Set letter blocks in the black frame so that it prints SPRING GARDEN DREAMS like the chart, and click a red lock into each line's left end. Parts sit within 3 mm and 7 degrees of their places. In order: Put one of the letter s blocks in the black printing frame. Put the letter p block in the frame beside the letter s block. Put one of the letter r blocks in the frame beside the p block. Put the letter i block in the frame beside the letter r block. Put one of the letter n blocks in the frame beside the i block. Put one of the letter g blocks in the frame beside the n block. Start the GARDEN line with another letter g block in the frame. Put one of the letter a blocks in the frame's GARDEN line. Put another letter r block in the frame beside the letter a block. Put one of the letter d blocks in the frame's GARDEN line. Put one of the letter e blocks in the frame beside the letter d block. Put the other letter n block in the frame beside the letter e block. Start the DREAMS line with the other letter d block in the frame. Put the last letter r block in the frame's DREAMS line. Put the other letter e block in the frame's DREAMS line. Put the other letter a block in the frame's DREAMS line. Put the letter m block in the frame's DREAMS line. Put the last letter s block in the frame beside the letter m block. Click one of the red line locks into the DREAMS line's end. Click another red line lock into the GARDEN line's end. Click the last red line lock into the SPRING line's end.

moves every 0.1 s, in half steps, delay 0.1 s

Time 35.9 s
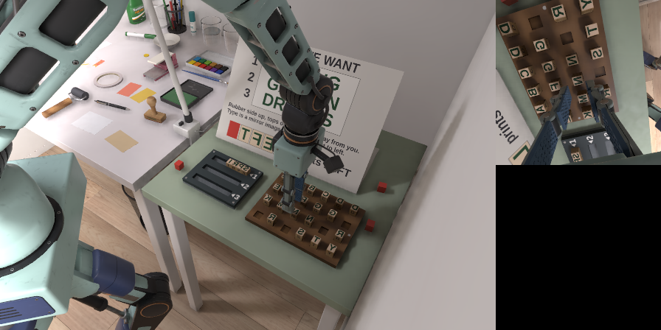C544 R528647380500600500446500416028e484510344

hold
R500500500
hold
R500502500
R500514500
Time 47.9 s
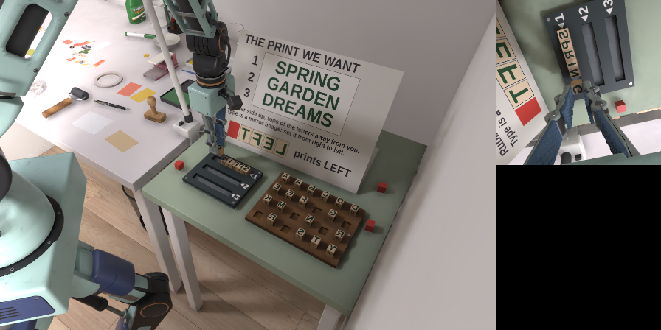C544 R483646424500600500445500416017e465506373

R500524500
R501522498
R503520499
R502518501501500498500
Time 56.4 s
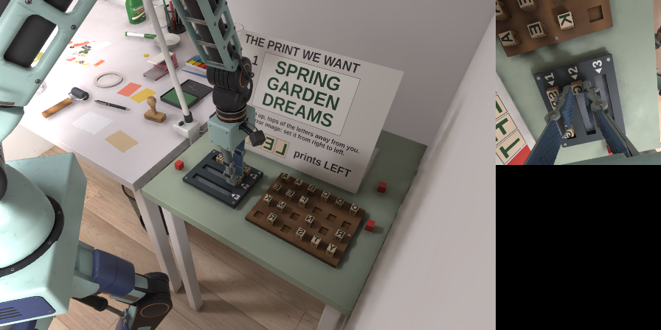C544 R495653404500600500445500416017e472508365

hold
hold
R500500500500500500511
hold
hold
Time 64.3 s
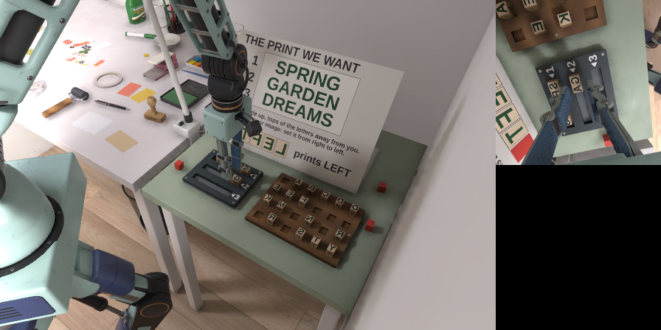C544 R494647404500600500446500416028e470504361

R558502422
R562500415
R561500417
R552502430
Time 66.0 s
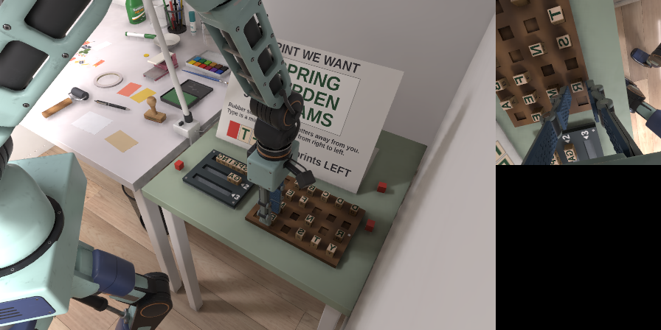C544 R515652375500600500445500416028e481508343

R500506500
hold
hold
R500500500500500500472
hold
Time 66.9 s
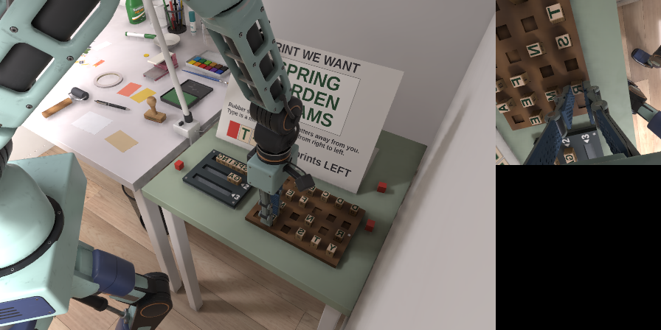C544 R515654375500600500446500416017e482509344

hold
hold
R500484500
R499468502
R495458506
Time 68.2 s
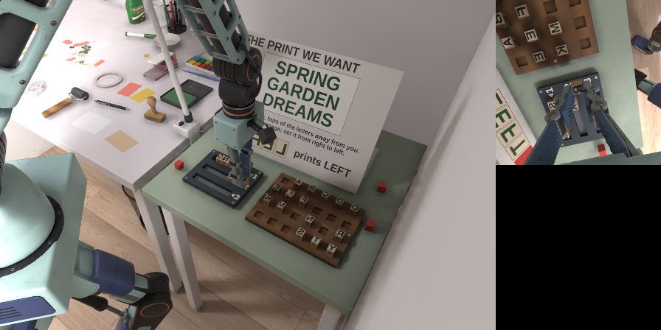C544 R497644397500600500446500416017e471501354

R455506558
R472508537
R483510520
R494508508
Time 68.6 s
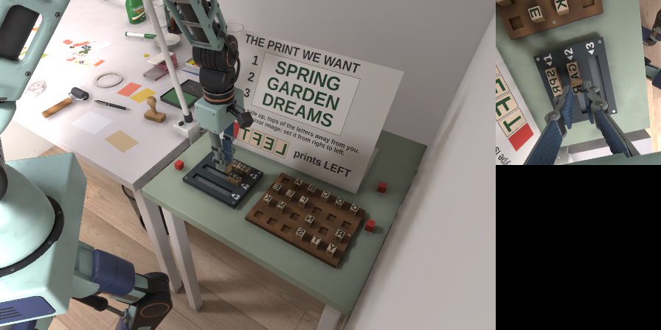C544 R488645408500600500445500416017e467502363

R498502504
hold
hold
R500512500
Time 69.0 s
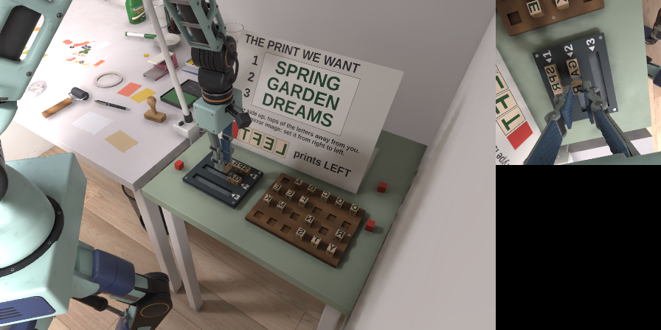C544 R488645409500600500446500416017e467503364

R500522500
R501526498
R501524498
R503520499
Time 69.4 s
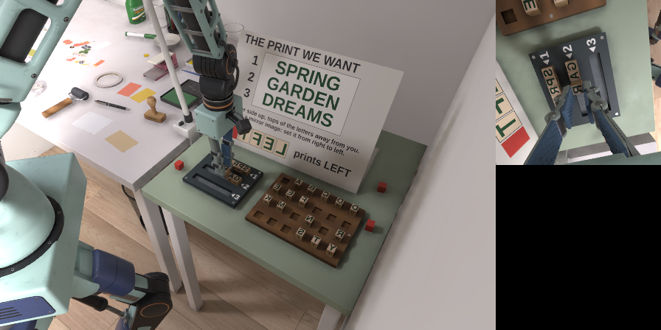C544 R488650409500600500445500416017e469505366

R502516501
R500512500
R500508500
R501504498
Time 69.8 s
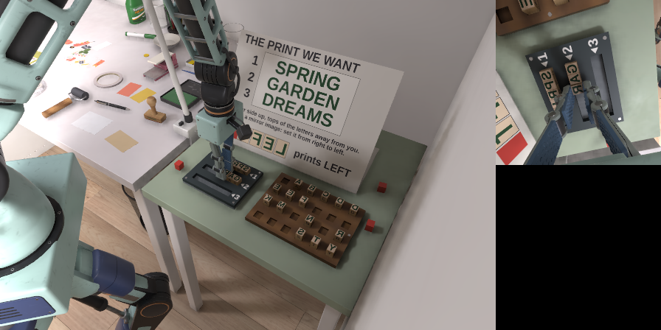C544 R488653409500600500446500416017e470507368

hold
hold
hold
R500500500500500500511
hold
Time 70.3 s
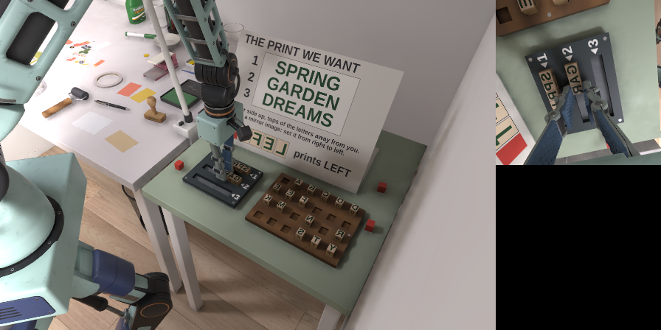C544 R488653409500600500446500416017e470508368

hold
hold
hold
hold
R500488500
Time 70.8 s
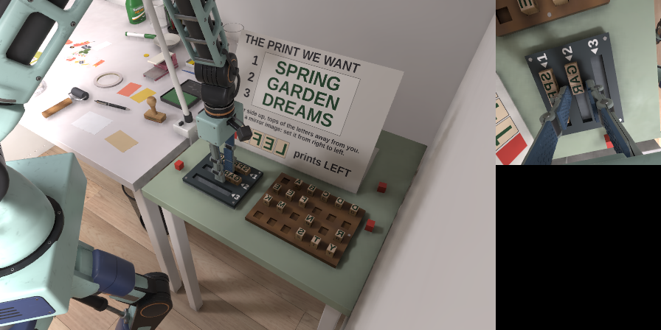C544 R488653409500600500446500416028e470508368

R500474500
R505468498
R516470495
R538482488e506496483
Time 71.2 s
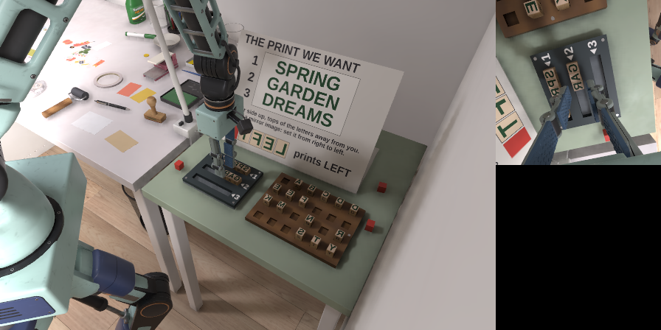C544 R489648408500600500446500416028e469505365

R557494482
R580502471
R601502466
R611500463
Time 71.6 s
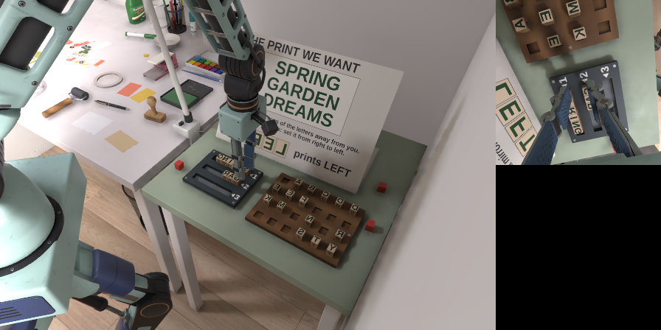C544 R504647404500600500446500416028e473506360

R614500462
R617500461
R611502463
R612500461
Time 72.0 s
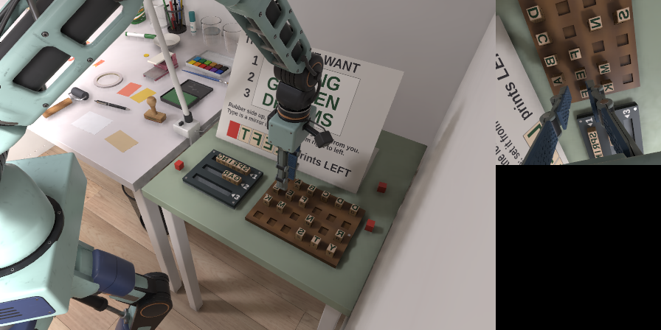C544 R528647396499600500446500416028e484514352

R609500464
R592502471
R573504477
R544504484
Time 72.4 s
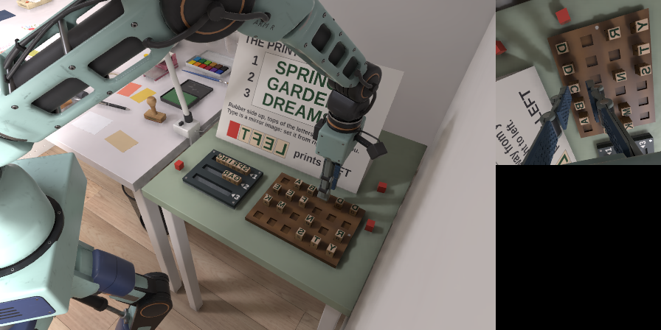C544 R550647389499600500445500416028e493524347

R526502493
R510502498
hold
hold
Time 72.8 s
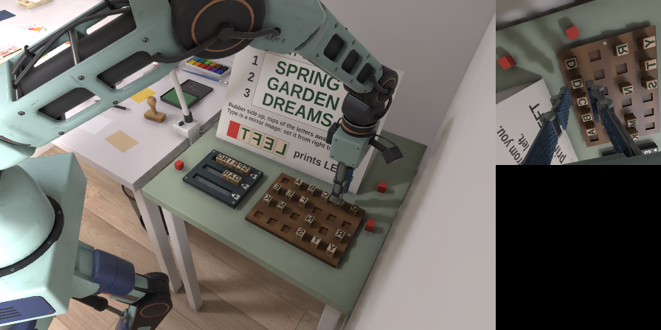C544 R555647387500600500445500416028e496528346

hold
hold
hold
R499500502
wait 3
R500514500
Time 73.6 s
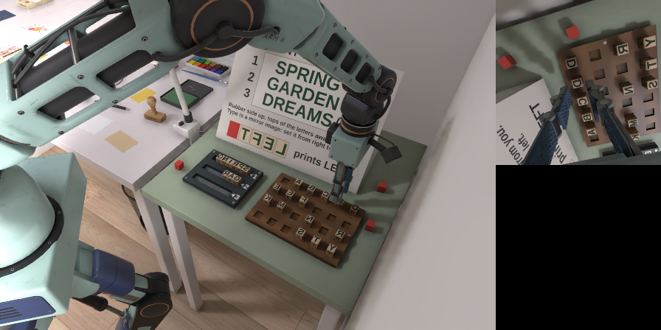C544 R555647387500600500445500416028e495528346

R501526498
R501528498
R502520501
R501512503
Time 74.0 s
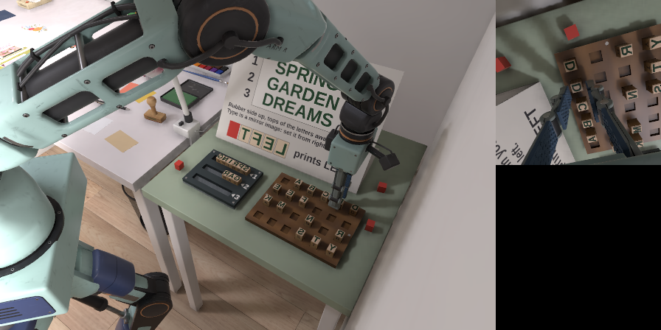C544 R555652387500600500445500416028e497531346

R500506500
hold
hold
R500500500500500500472
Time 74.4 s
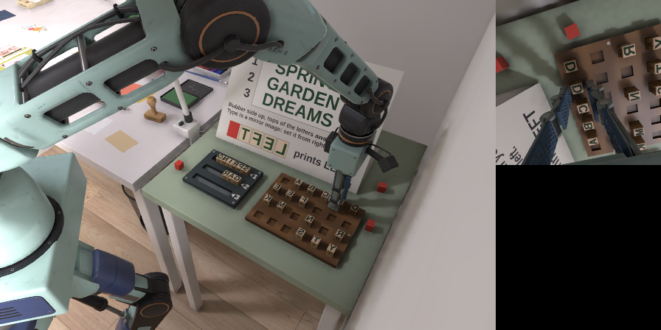C544 R555653387500600500445500416028e497532346

hold
hold
hold
hold
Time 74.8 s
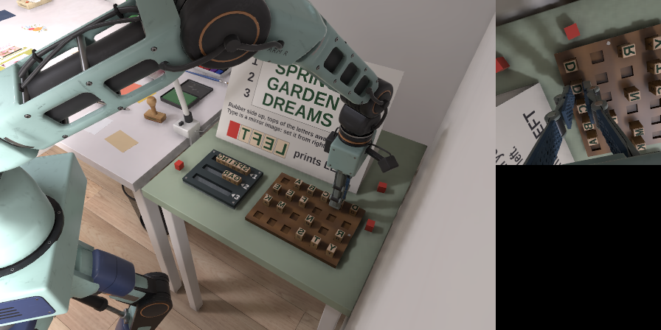C544 R555653387500600500445500416017e497532346

hold
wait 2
R500484500
R500468500
R492458503
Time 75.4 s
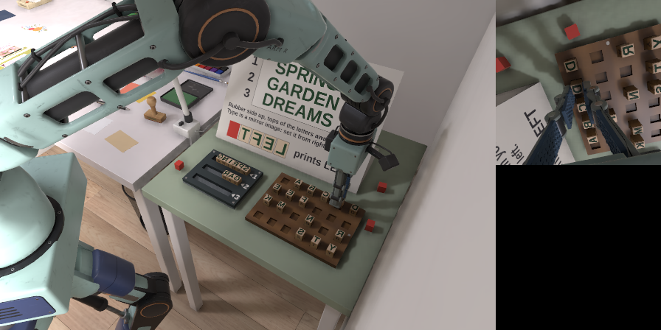C544 R555651387500600500445500416017e497531346

R483458507
R461470514
R440484521
R413494529
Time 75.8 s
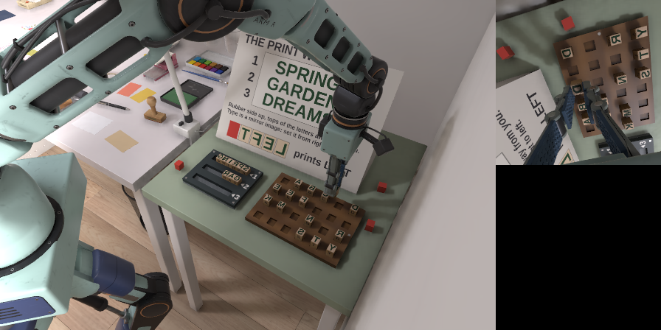C544 R549644389500600501445501416017e493524346

R393498537
R381500542
R379500543
R382500541
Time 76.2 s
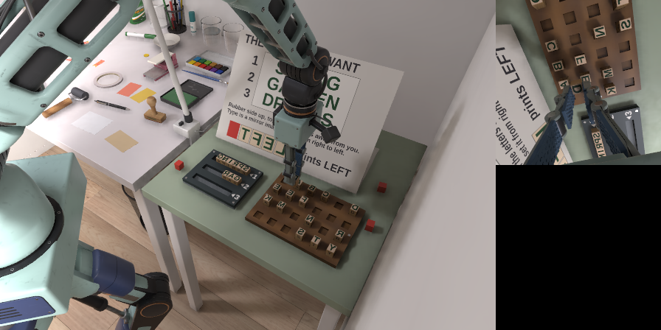C544 R526643397501600500445501416017e484513351

R380500541
R381500542
R381500542
R401502535
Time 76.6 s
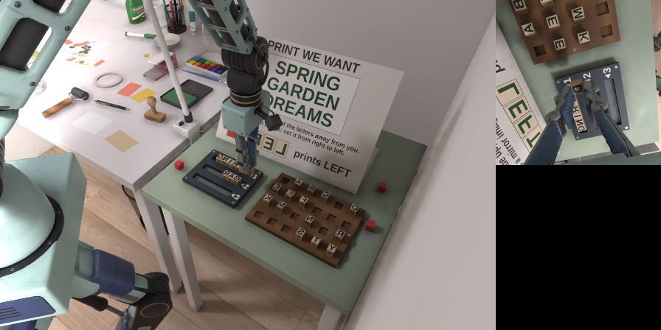C544 R499644406501600500445500416017e473505358

R425504527e466490532
R453508516
R473510509
R489508503
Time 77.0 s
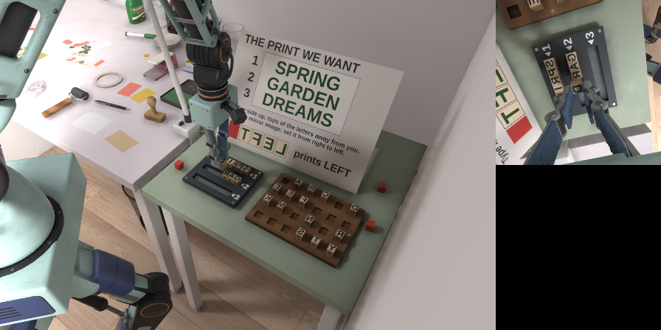C544 R485645411500600500446500416017e465502365

hold
hold
hold
R500510500
R500522500
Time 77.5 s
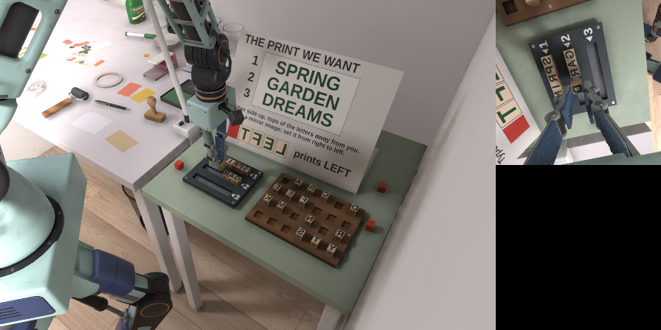C544 R484645411500600500446500416017e465503366

R500526500
R500524500
R503520499
R503516499
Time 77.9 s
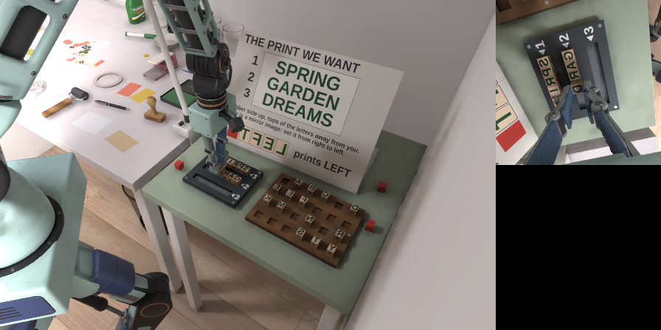C544 R484650411500600500445500416017e467506369

R501512498
R501508498
hold
R500502500
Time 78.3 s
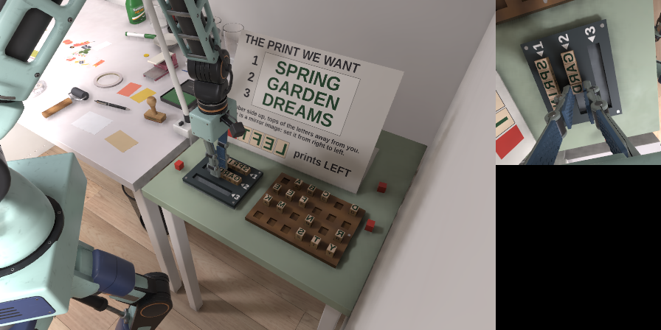C544 R484653411500600500446500416017e468507370

hold
hold
R500500500500500500511
hold
hold
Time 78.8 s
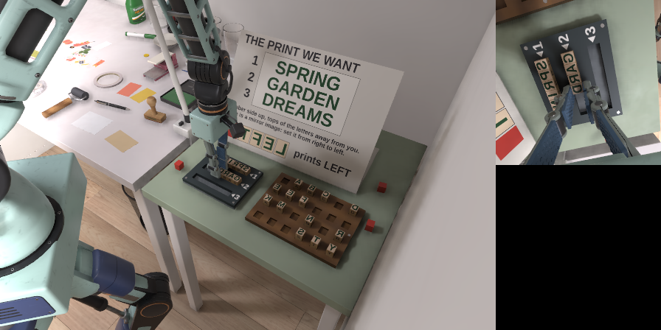C544 R484653411500600500446500416018e468507370

hold
hold
hold
R500486500
R500474500
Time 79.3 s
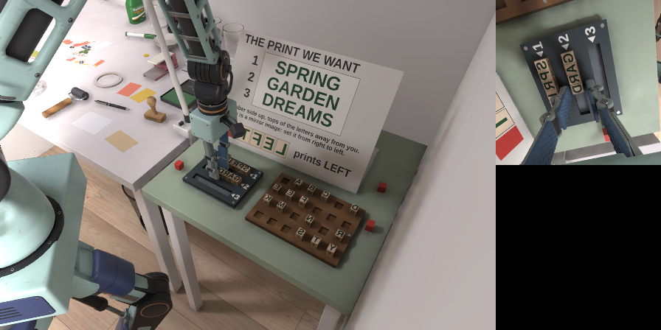C544 R484653411500600500446500416028e468507370

R505468498
R513472496
R531484489
R549496480
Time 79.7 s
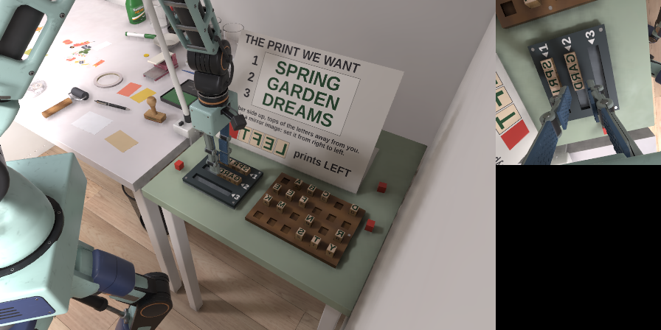C544 R486647410500600500446500416028e467504366

R568500472
R584500469
R592500466
R590502465
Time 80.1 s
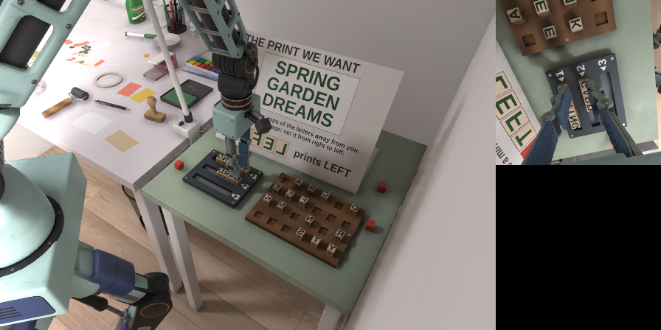C544 R500647405500600500446500416028e473506360

R576502470
R559502477
R536502487
R520504492
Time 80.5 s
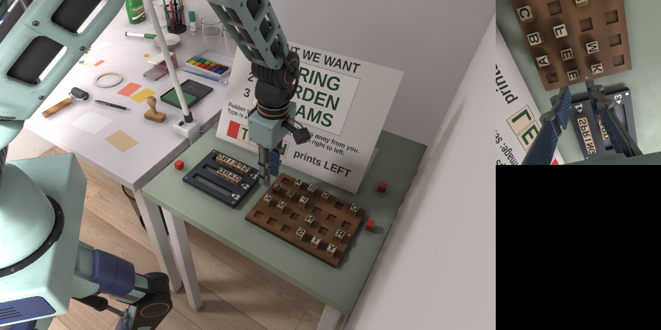C544 R517647399499600500445500416028e481511354

R511502497
hold
R500500500
hold
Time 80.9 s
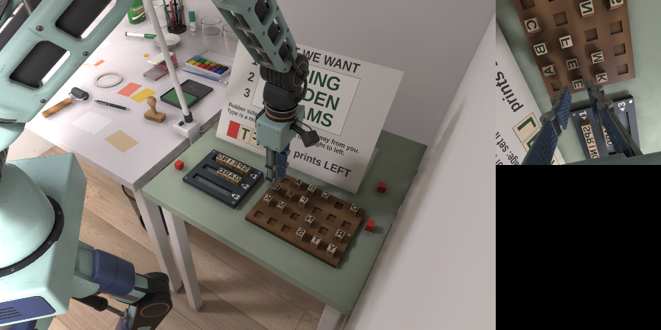C544 R520647398500600500446500416028e482512353

R500502500
R498514499
R498526499
R498528499
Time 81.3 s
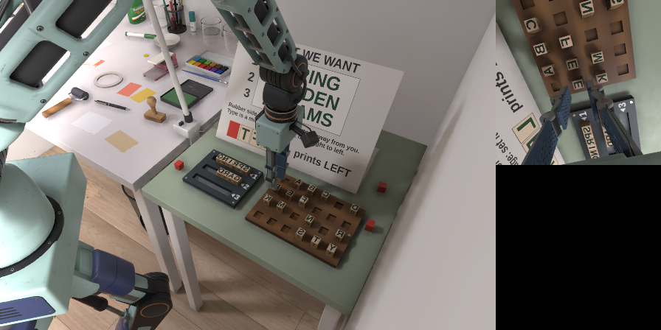C544 R519649398500600500446500416028e482512354

R500522500
R499512502
hold
R500500500
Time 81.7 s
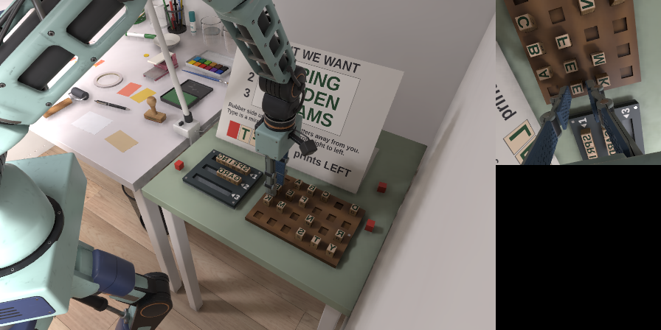C544 R519653398500600500445500416028e484515355

R500500500500500500472
hold
hold
R500500500
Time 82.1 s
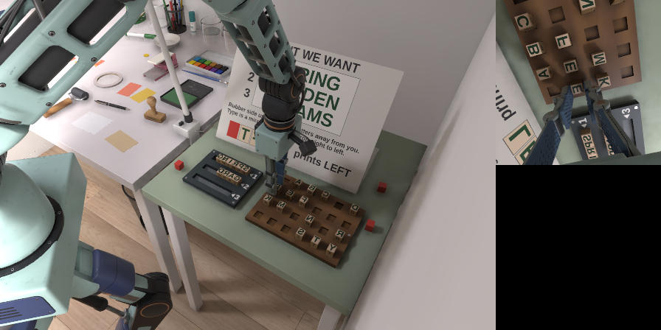C544 R519653398500600500445500416018e484515355

hold
hold
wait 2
R500484500
R500468500
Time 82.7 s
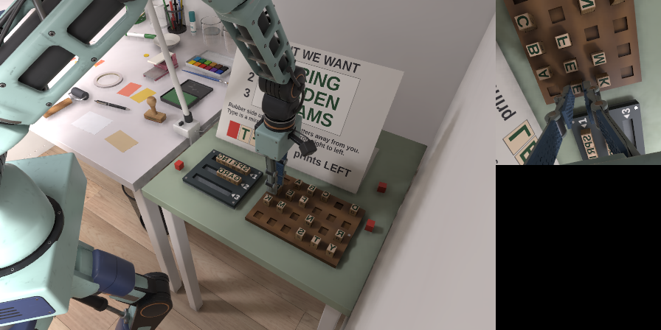C544 R519653398500600500445500416017e484515355

R494460503
R486458506
R467470512
R448484523
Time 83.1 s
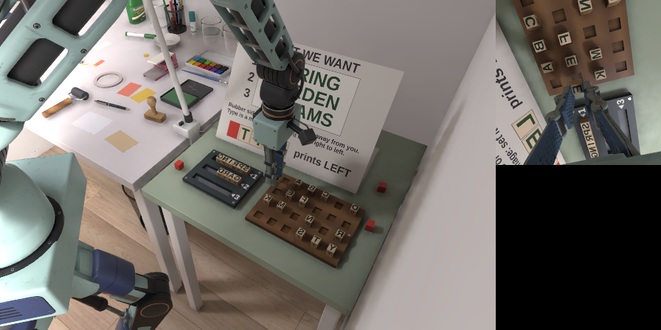C544 R518646399500600500445500416017e481510353

R425496531
R408500538
R399500543
R400500541
